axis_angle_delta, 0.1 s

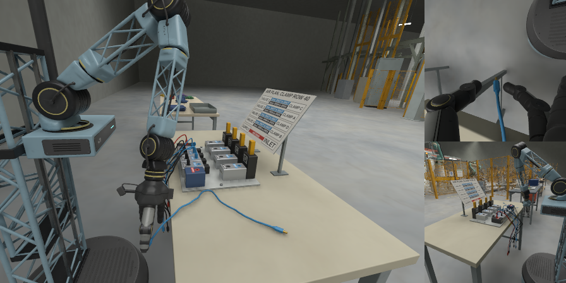R 357 -340 826, -14 -38 -92, 4 92 -38, 43, tips 0 -40 176, 30 125 157, 0 26 178, -30 125 157. Base. Camera 417 -839 1309, 24 92 -32, 97 -23 5

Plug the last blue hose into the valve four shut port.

position: 0.1 -0.1 -0.2; rotation: -0.63 0.78 -0.03 0.2; gripper: 2.9; thumb: 0.0 1.2 0.0; index: 0.0 -0.1 0.0; middle: 0.0 -0.2 0.0; ring: 0.0 0.0 -0.1
base: 0.0 0.0 0.0
